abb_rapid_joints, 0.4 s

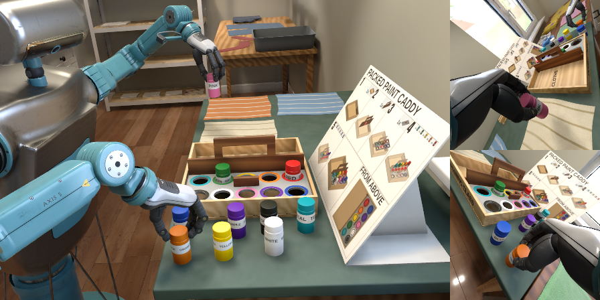R joints 101 66 -77 128 79 -62 34, 495 -184 66, -7 11 -99, 84 54 0, 29, tips 16 24 124, 21 68 125, 4 68 125. L joints 135 97 -84 118 111 -73 -12, 456 382 211, 20 -8 -98, -79 58 -20, 30, tips 15 -23 124, 21 -68 126, 4 -68 125. Torso joints 137. Base. Camera 719 -767 518, -19 89 -42, 98 17 -7
T_ROB_R: MoveAbsJ [101.0,66.2,-77.0,128.3,79.2,-61.7,34.3], vmax, fine, tool0;
T_ROB_R: g_MoveTo 29.1;
T_ROB_R: Set_thumb [15.8,23.6,124.4];
T_ROB_R: Set_index [21.3,67.5,125.0];
T_ROB_R: Set_middle [3.6,67.9,125.3];
T_ROB_L: MoveAbsJ [135.1,96.6,-83.7,117.5,110.9,-72.7,-11.7], vmax, fine, tool0;
T_ROB_L: g_MoveTo 29.6;
T_ROB_L: Set_thumb [15.3,-23.1,124.3];
T_ROB_L: Set_index [20.7,-67.5,125.8];
T_ROB_L: Set_middle [4.4,-68.0,125.3];
Set_torso [136.6];
Set_base [0.0,0.0,0.0];

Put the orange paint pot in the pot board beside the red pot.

T_ROB_R: MoveAbsJ [103.0,65.9,-75.4,127.9,82.0,-63.9,34.0], vmax, fine, tool0;
T_ROB_R: g_MoveTo 14.5;
T_ROB_R: Set_thumb [15.8,35.0,121.6];
T_ROB_R: Set_index [21.0,61.3,123.4];
T_ROB_R: Set_middle [3.9,62.5,123.6];
T_ROB_L: g_MoveTo 14.6;
T_ROB_L: Set_thumb [16.4,-40.0,120.4];
T_ROB_L: Set_index [20.9,-56.8,122.3];
T_ROB_L: Set_middle [4.6,-63.6,124.0];
